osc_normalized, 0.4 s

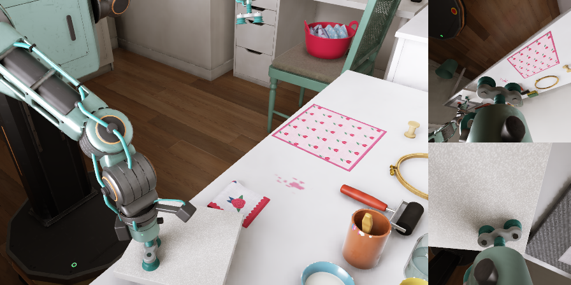R 679 -189 55, 8 5 -100, 68 -73 2, 0. L 471 414 293, 30 -25 -92, 82 56 11, 40. Camera 1056 -464 647, -51 62 -59, 78 63 0

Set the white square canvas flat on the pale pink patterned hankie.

[-0.107, 0.351, 0.136, -0.022, 0.023, 0.289, 1.00, 0.126, -0.257, -0.079, 0.346, -0.117, -0.265, -1.00]
